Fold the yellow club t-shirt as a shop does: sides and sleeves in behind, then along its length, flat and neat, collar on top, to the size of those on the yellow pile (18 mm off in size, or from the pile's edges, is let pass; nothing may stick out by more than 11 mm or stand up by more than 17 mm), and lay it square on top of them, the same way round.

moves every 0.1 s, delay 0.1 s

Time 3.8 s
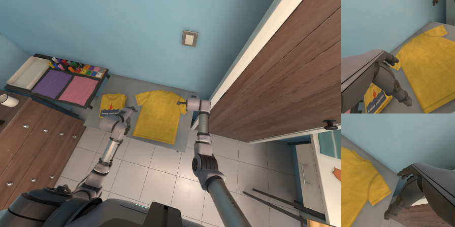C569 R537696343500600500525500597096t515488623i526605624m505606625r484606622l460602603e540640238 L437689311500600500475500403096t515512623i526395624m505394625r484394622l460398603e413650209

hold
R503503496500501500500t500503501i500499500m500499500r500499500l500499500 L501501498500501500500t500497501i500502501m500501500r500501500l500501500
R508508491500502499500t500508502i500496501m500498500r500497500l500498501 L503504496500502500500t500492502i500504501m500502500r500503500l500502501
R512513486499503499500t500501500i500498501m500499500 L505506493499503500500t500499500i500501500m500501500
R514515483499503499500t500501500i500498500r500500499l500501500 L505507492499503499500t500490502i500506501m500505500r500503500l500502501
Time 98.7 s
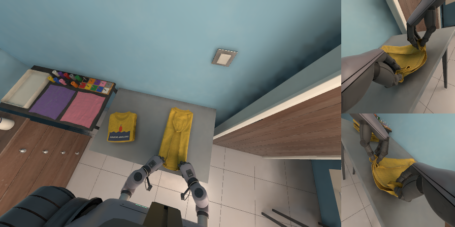C569 R517714230484598510469486594000t517547620i522561626m505561626r489554622l470555609e526630135 L483714238518598501431514429000t516453621i522440626m505442626r489449621l471448610e430629159

R499483496498499501500 L499483496499501500500
R499483496 L499483496499502500500
R500483497499499500500 L499482496498502500500
R499482497499498500500 L498481497
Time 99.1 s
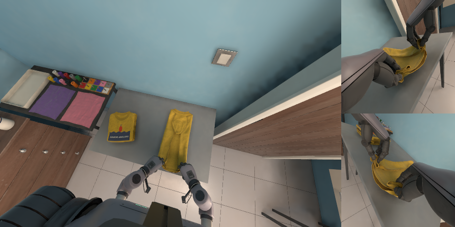C569 R517706228483598507468488594000t517547620i522561626m505561626r489554622l470554609e527628132 L482706236518598499429512431000t516454621i522440626m505442626r489449621l471448610e427626157

R499481497498498501500r500499500 L499482497498501501500
R500481498498499501500t503526485 L501482498
R500481500498499500500 L500481500499501500500
R500480501 L500480501499501500500
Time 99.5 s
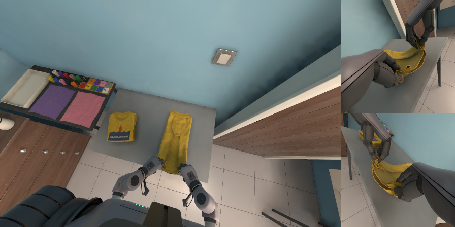C569 R516698227483598504466490593000t517548620i522561626m505561626r489554622l470554609e529625129 L482698235517599497428510431000t516454621i522440626m505442626r489449621l471448610e425623155

R500479503 L501478503499501501500
R501477506499500500500 L502477506
R502477508 L502477508499500500500
R502478510499500500500 L502478510498501501500
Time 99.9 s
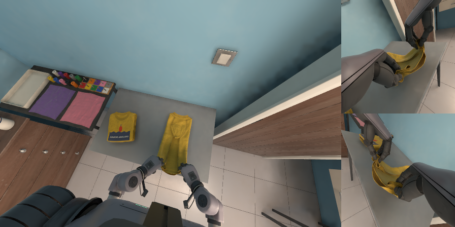C569 R517689229483599503465491593000t517548620i522561626m505561626r489554622l470554609e531625129 L482689237516599495427508432000t516454621i522440626m505442626r489449621l471448610e423623155

R502481511498499500500 L503481511
R503485512 L503485512
R503490512499500499500 L503490512
R503494512 L502495512499499501500
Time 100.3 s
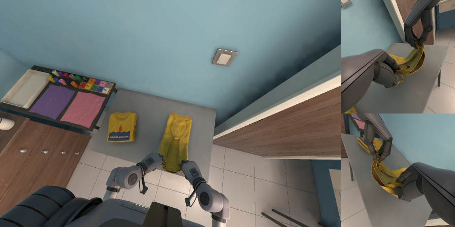C569 R518681233483599501465493593000t517548620i522561626m505561626r489554622l470554609e533630133 L483681241515599494427507432000t516454621i522440626m505442626r489449621l471448610e423627159

R502497513 L502497513
R503498514500501500500 L504498513
R503498514 L504498514
R503499515 L504499515500499501500
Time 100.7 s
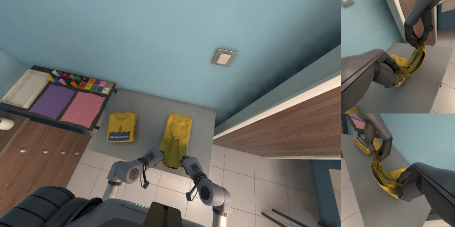C569 R519680239484599501466494594000t517548620i522561626m505561626r489554622l470554609e533634138 L485680247514599493428505431000t516454621i522440626m505442626r489449621l471448610e424633164

R504499516500501499500 L503499516
R504499516 L504499515
R503499515 L503499515501499500500
R503499515499501500500 L504499515
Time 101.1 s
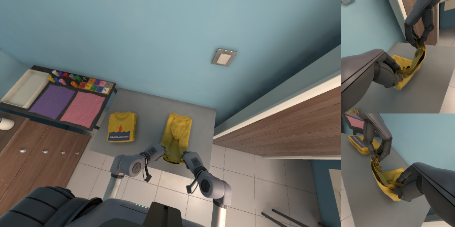C569 R520679246485599501467494594000t517548620i522561626m505561626r489554622l470554609e534639145 L486679253513599493428505431000t516454621i522440626m505442626r489449621l471448610e426637170

R504500514 L503500515
R503500514 L503500514
R503500513 L503500513500499501500
R503500511 L503499511
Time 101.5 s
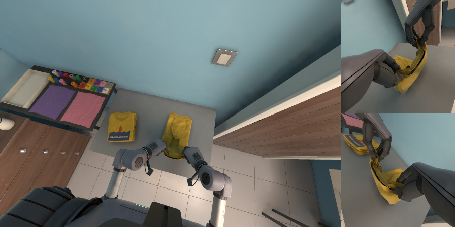C569 R522679251485599500468495594000t517548620i522561626m505561626r489553622l470554609e535642150 L487679259513599494429505430000t516454621i522440626m505442626r489449621l471448610e427641175

hold
R500499502 L500500502
hold
hold
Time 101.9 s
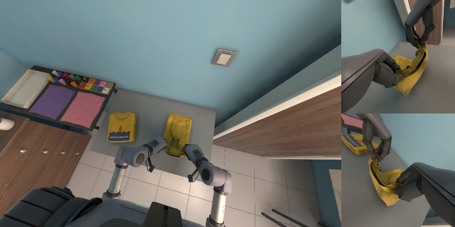C569 R522679254485599500468495594000t517548620i522561626m505561626r489553622l470554609e535644153 L488679262513599494429505429000t516454621i522440626m505442626r489449621l471448610e429642178

R500500500
hold
hold
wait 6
R501498504 L501498504
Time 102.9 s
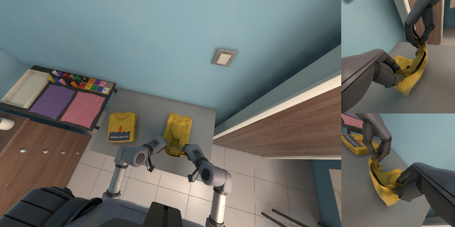C569 R522679254485599500468495594000t517548620i522561626m505561626r489553622l470554609e535644153 L488679262513599494429505429000t516454621i522440626m505442626r489449621l471448610e429642178

R502496509500501499500 L501495509
R503494513 L502494513
R503494513 L502494514
R504494514 L502494515
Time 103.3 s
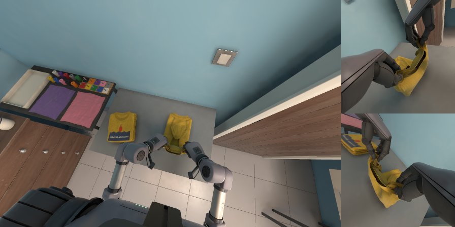C569 R523677258486599500468495595000t517548620i522561626m505561626r489553622l470554609e535646156 L489677266513599494429505429000t516454621i522440626m505442626r489449621l471448610e429644182

R504494515 L502494515
R503494515 L502494516
R503495515 L503495516
R504496516 L503495517
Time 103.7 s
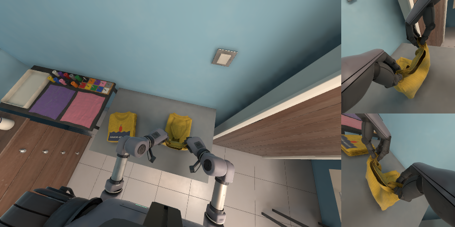C569 R525675265486599500468495595000t517548620i522561626m505561626r489553622l470554609e537649166 L490675273513599494429505429000t516454621i522440626m505442626r489449621l471448610e429649192

R504497518501500499500 L503497517
R504499518500500499500 L504498518499500500500
R504500518 L504500519
R505500519499501500500 L504501519498500500500
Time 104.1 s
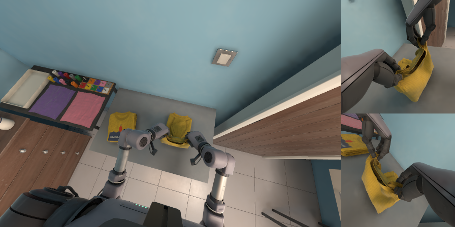C569 R527674272486599500468496595000t517548620i522561626m505561626r489553622l470554609e539651174 L491674281513599493429504429000t516454621i522440626m505443626r489449621l471448610e431651202

R505502519498501500500 L504502518498500501500
R504503520497501501500 L504503519498499501500i498525489
R504504520 L505504520498499501500
R504505520498501500500 L505505520498499501500
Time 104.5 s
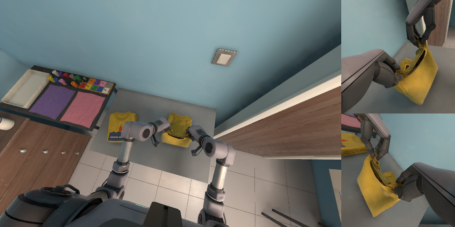C569 R529675281486599497470499595000t517548620i522561626m505561626r489553622l470554609e541653184 L493675289511599490430501429000t516454621i522440626m505442626r489449621l471448610e434653211

R505506520497501500500 L505506520497499501500
R505506520497501500500 L504506520
R505507520498501500500 L504507520498499501500
R504508519498500501500 L504508519498499501500
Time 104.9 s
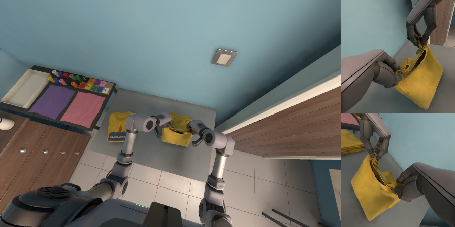C569 R531678289485599493471503596000t516548620i522561626m505561626r489553622l470554609e543653194 L495678298510599486431497428000t516454621i522440626m505443626r489449621l471448610e436653221

R504508518498500501500 L505508519498499501500
R504508519498501500500 L505509519498500501500
R504510519 L504510519
R504512519499500499500 L504512519499500500500
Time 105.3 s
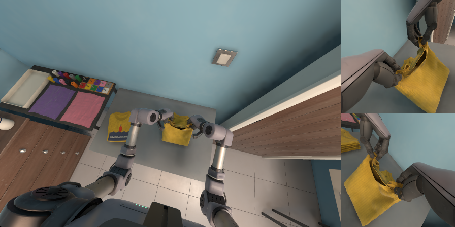C569 R532681296485598490472505596000t516548620i522561626m505561626r489553622l470554609e545653200 L497682305509598483431494428000t516454621i522440626m505443626r489449621l471448610e439653227

R505514518498500499500 L504514518499500501500
R504516519 L504516518499500501500
R504516518499500500500 L504516518
R504517516 L504517516499500501500
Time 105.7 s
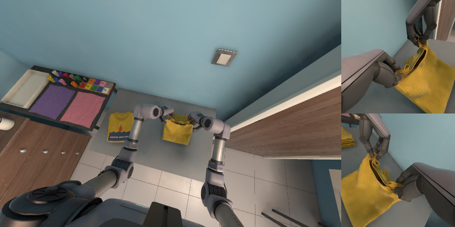C569 R534689305485598487471508595000t516548620i522561626m505561626r489553622l470554609e547651210 L499689313508598481431492428000t516454621i522440626m505443626r489449621l471448610e441651236

R504517515499500500500 L503517515
R504518514 L503517514499500501500
R503517513499500500500 L503517513
R502517511499500499500 L503517511t505470483
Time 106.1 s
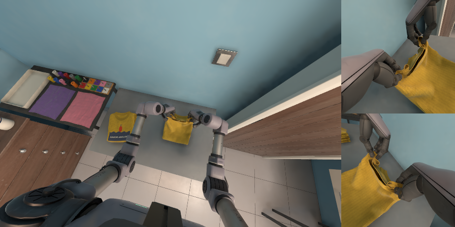C569 R536696311485598485471510595000t516548620i522561626m505561626r489553622l470554609e549649216 L500696319507598479431490428000t516454621i522440626m505443626r489449621l471448610e443650242

R502516511 L503516510500500500500
R501516509 L502516509r500501500l500501500
R502516508500500500500 L502516508500500501500
R502516507499500500500 L502516507t505471482i498526488
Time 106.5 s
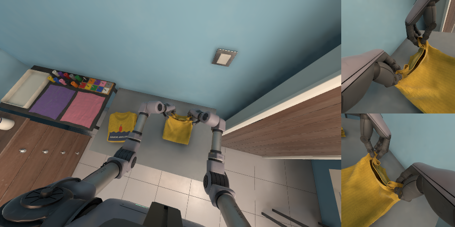C569 R537703315486598485471511595000t516548620i522561626m505561626r489553622l470554609e550648221 L501703323506598479431489428000t516453622i522440626m505442626r489450621l471449610e444648246

R502516507 L502515507
R501515506500500499500 L501515506499500500500
R501514505 L501514505
R501513504 L501513505500500501500
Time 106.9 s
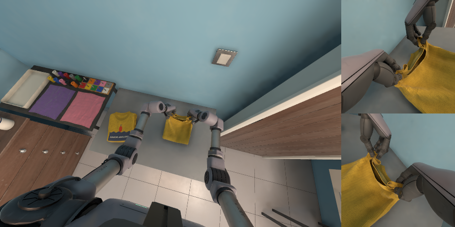C569 R537709317486598484471512595000t516548620i522561626m505561626r489553622l470554609e551646224 L502709326506597478431488428000t516453622i522440626m505442626r489450621l471449610e445647249

R501513504 L501513504
R501512504 L501512503
R501510503499500500500 L500511503
R500507501 L500507502
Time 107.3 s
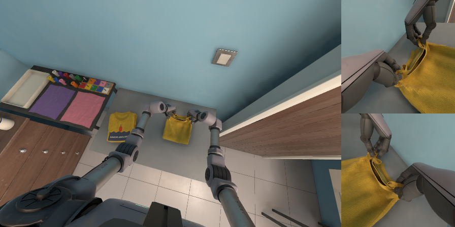C569 R538714319486598484471512595000t516548620i522561626m505561626r489553622l470554609e552645227 L502714327505597478431487428000t516453622i522440626m505442626r489450621l471449610e447646253

R500502501
R500500500
hold
hold
R500503500 L500503500
